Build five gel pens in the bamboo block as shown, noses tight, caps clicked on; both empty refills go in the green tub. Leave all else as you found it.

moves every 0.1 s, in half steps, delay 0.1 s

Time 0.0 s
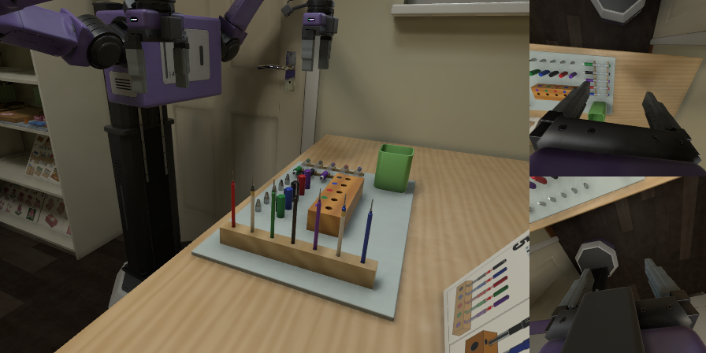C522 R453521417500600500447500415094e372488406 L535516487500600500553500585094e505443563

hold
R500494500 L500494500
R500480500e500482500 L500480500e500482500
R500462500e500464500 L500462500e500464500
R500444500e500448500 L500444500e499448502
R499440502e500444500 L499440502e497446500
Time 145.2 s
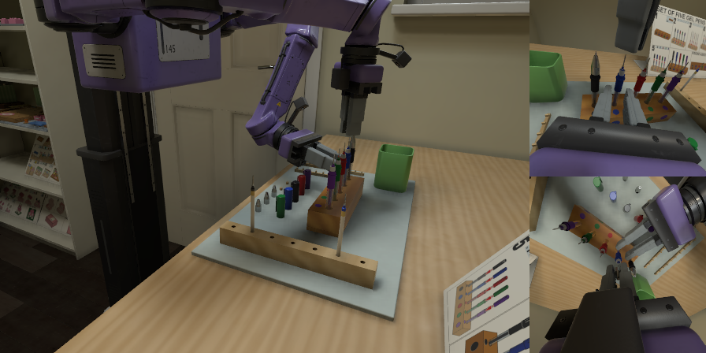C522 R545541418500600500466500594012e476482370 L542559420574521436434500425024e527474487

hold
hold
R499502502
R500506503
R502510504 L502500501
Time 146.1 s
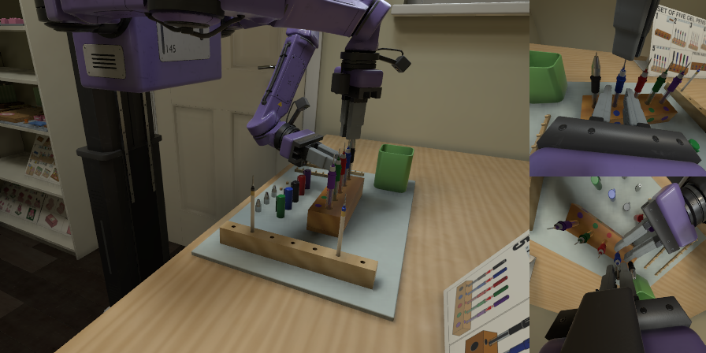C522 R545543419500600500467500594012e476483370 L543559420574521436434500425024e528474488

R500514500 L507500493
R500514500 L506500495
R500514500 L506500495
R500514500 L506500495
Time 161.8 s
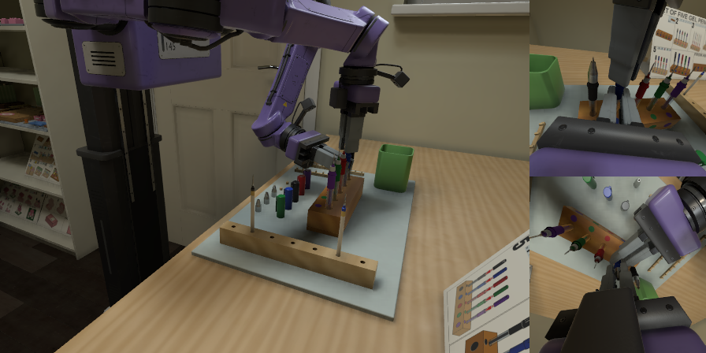C522 R545550418500600500478500598012e476487371 L546559417574521436434500425012e528475488

R500500500500634500500e505472503
R500500500498636499500
R500500500500636500500e504468505
R500500500499636502500
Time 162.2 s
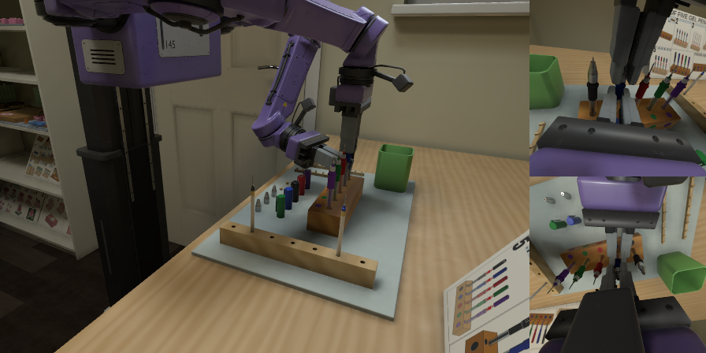C522 R545550419500600500556500583012e477482371 L546559417574521436434500425012e528475488

R500500500499636502500e503468510
R500500500499636502500
R500500500500636500500e503470510
R500500500500636500500
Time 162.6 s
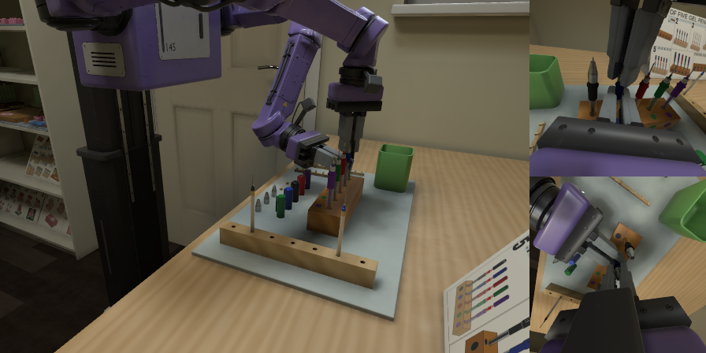C522 R545550419500600500599500514012e477475373 L546559417574521436434500425012e528475488

R500500500500636500500e504468512
R498500499499636502500
R498500499499636502500e503466517
R500500500499636502500
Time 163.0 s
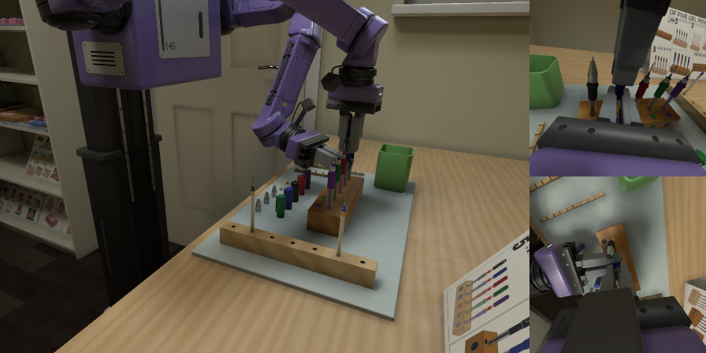C522 R545550419500600500577500436012e478469375 L546559417574521436434500425012e528475488

R500500500500632500500e504466522
R500500500500608500500
R497500500500578500500
R497500500500554500500
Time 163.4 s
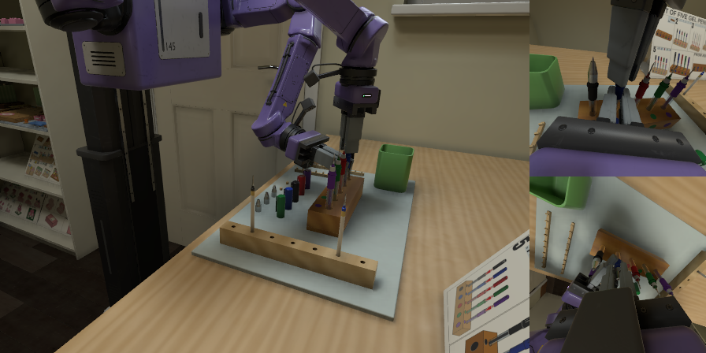C522 R545550418500600500513500401012e478463379 L546559417574521436434500425012e528475488

R499500502500546500500e499492504
R499500502502544501500
R499500502502548501500
R499500502502572501500
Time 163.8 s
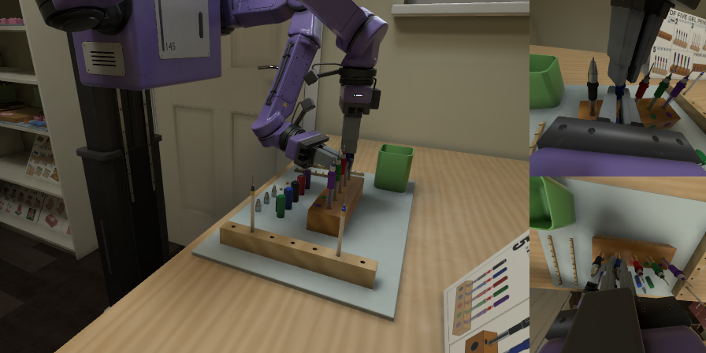C522 R545550418501600500483500401012e479461380 L546559417574521436434500425012e528475488

R499500502500602500500
R499500502499626502500e503468534
R499500502500630500500
R499500502500608500500
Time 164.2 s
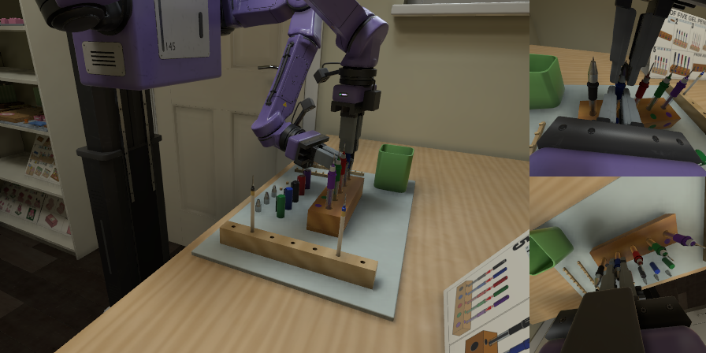C522 R545550418500600500429500430012e479456385 L546559417574521436434500425012e528475488

R499500502500578500500
R499500502500554500500
R499500502502546501500e500492510
R499500502502544501500
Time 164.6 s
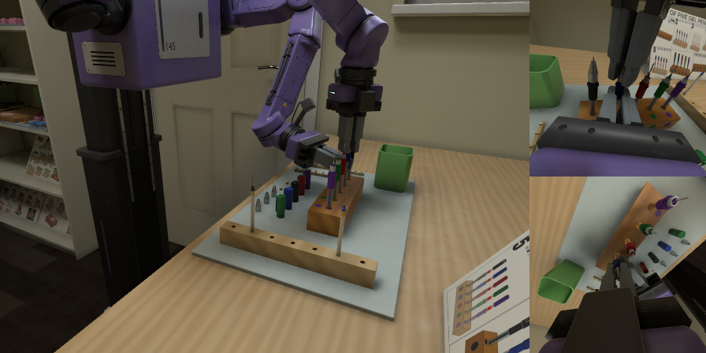C522 R545550418500600499404500472012e479452390 L546559417574521436434500425012e528475488

R499500502502546501500
R499500502500550500500
R499500502500556500510
R500500503500544500508e501494513
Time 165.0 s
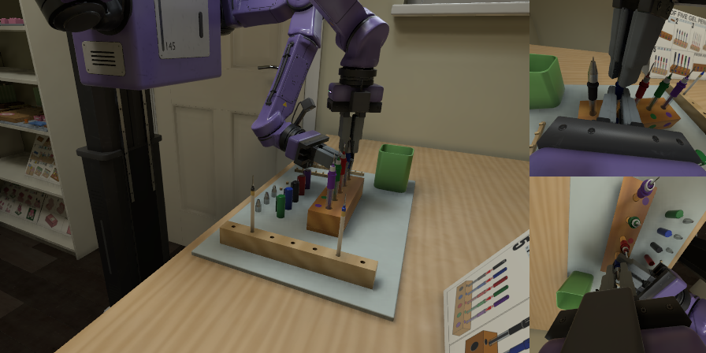C522 R545550418500600500400500501012e479450392 L546559417574521436434500425012e528475488

hold
R501498498
R500498497500494500500
R500500500500458500500
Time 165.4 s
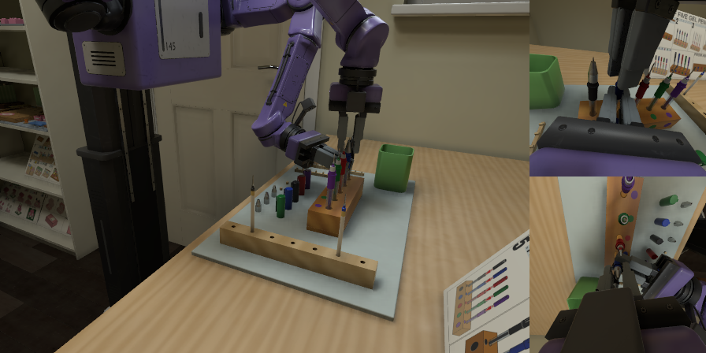C522 R545550418500600500401500516020e479449394 L546559417574521436434500425012e528475488

R500500500500416500500
R500500500500406500500e500522468
R500500497500424500500
R500500500500446500500
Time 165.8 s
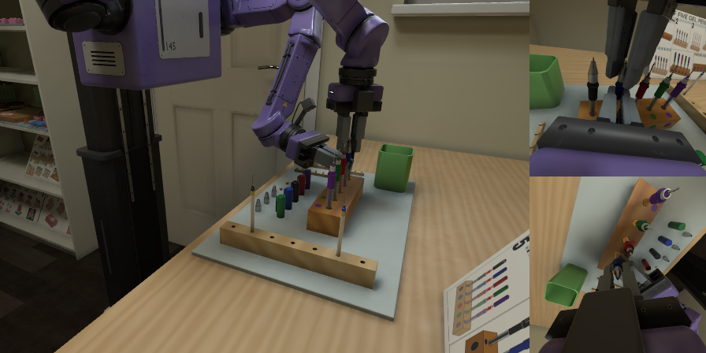C522 R545550418500600500404500473020e479451390 L546559417574521436434500425012e528475488

R500500500500454500500
R500500503500456500500
R500500500500452500500e500516483
R500502500500428500500
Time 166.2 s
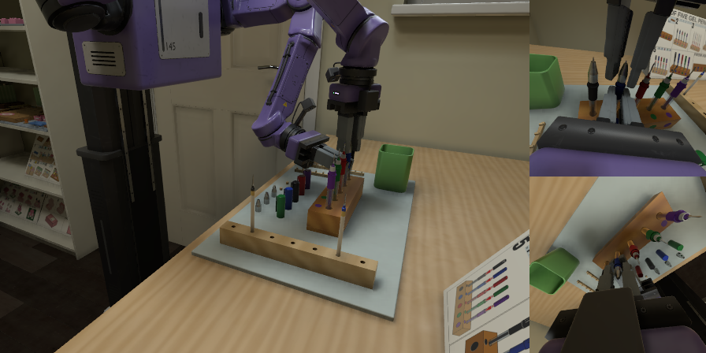C522 R545550419500600500416500446020e479453387 L546559417574521436434500425012e528475488

R500500500500398500500e499532467
R500500500500374500500
R500500500500366500500
R500500500500364500500e498540469
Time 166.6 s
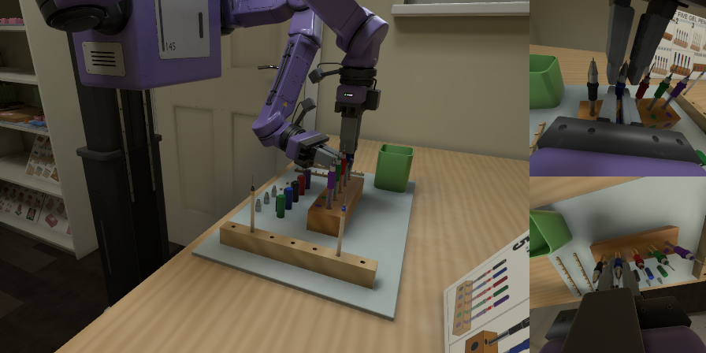C522 R545550419500600500463500407020e479458382 L546559417574521436434500425012e528475488

R500500500500364500500
R500500500500364500500e495544469
R498500499500364500500
R500500500500364500500
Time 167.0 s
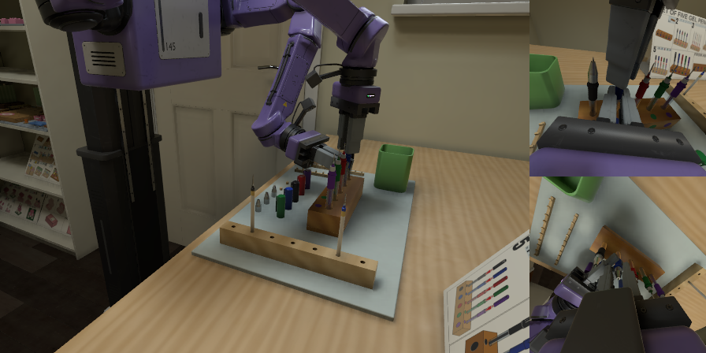C522 R545550419500600500544500410020e478465377 L546559417574521436434500425012e528475488

R500500500500368500500e497536483
R500500500500392500500
R500500500500422500500
R500500500500446500500
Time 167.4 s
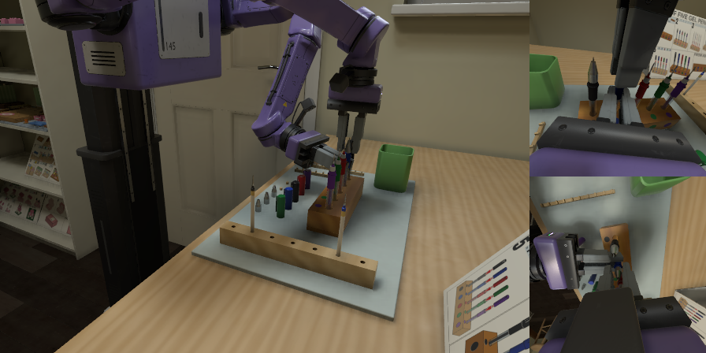C522 R545550418500600500594500465020e478471374 L546559417574521436434500425012e528475488

R500500500500454500500
R500500500500456500500
R500500500500452500500e497518493
R500500500501428498500
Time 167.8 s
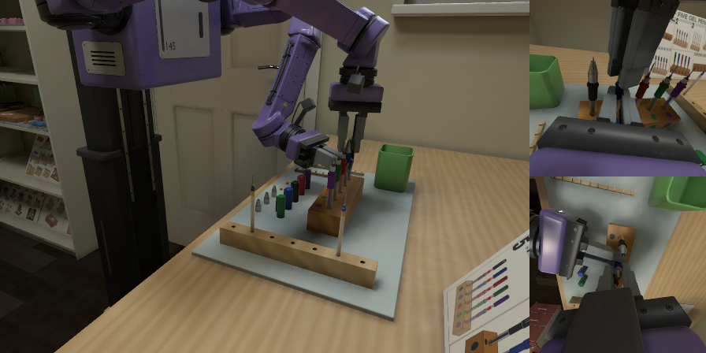C522 R545550419500600500600500494020e478473374 L546559417574521436434500425012e528475488

R500502500501398498500
R500500500500374500500e496530492
R500500500500370500500
R500500500500392500500
